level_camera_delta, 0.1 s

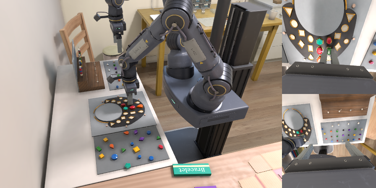R -117 463 1013, 0 100 0, -26 0 97, 110. L -53 668 820, 1 100 0, -24 0 97, 11. Camera 1497, 0 61 79, 100 0 0

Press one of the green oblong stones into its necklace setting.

R500500500 L500500500500500500489
